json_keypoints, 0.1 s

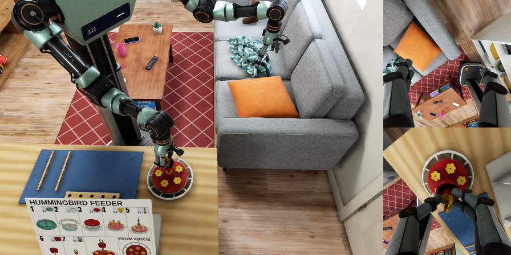R 594 -178 174, 0 0 -100, 24 -97 0, 17, tips 0 -17 144, 12 17 146, -12 17 145. L 598 485 276, 0 0 -100, 0 -100 0, 126, tips 0 75 145, 12 -74 147, -12 -74 147. Base. Camera 1045 -491 1111, -42 43 -80, 74 67 -3
{"right": {"points": [593.9, -178.4, 294.4, 589.4, -160.3, 174.5, 598.3, -196.2, 174.4], "thumb": [0.0, -17.4, 144.2], "index": [11.5, 16.7, 145.7], "middle": [-11.5, 16.7, 145.4]}, "left": {"points": [597.8, 484.8, 396.3, 598.1, 412.1, 276.1, 597.6, 558.2, 276.5], "thumb": [0.0, 75.1, 145.5], "index": [11.5, -74.1, 146.5], "middle": [-11.5, -74.1, 146.5]}, "base": [0.0, 0.0, 0.000]}

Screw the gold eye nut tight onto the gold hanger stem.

{"right": {"points": [596.1, -177.1, 291.5, 598.0, -166.7, 171.5, 593.0, -188.6, 171.6], "thumb": [0.0, 1.8, 135.4], "index": [11.5, 1.1, 139.7], "middle": [-11.5, 1.5, 140.3]}, "left": {"points": [598.3, 484.8, 396.1, 598.8, 412.1, 275.9, 598.1, 558.2, 276.3]}}
